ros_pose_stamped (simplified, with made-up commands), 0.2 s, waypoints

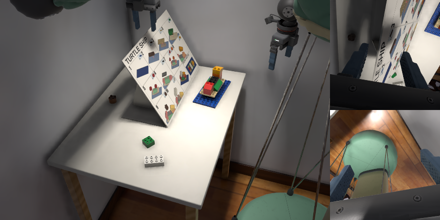R 320 -224 852, 0 0 -100, -1 -100 0, 110. L 698 110 1003, 0 -1 -100, -93 -38 0, 53. Base. Camera -154 839 1548, 56 -52 -65, -71 -70 -5
right_pose: {position: {x: 0.3201, y: -0.2242, z: 0.8519}, orientation: {x: -1.000, y: 0.003, z: 0.001, w: 0.001}}
right_gripper: {position: 0.1100}
left_pose: {position: {x: 0.6980, y: 0.1099, z: 1.0028}, orientation: {x: 0.830, y: -0.558, z: 0.002, w: 0.003}}
left_gripper: {position: 0.0532}
base: {forward: 0.0000, left: 0.0000, turn_left: 0.000}

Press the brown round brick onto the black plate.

right_pose: {position: {x: 0.3201, y: -0.2245, z: 0.8518}, orientation: {x: -1.000, y: 0.003, z: 0.001, w: 0.001}}
left_pose: {position: {x: 0.7245, y: 0.1557, z: 1.0013}, orientation: {x: 0.831, y: -0.556, z: 0.002, w: 0.002}}
base: {forward: 0.0000, left: 0.0001, turn_left: 0.001}
